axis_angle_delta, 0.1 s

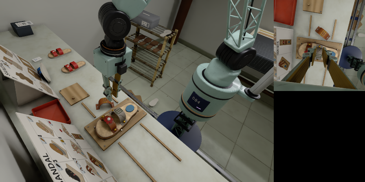R 651 -294 178, 0 0 -100, -100 -2 0, 25. Camera 944 53 693, -56 -40 -72, -69 71 15

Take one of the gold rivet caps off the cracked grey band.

position: -0.1 -0.1 -4.5
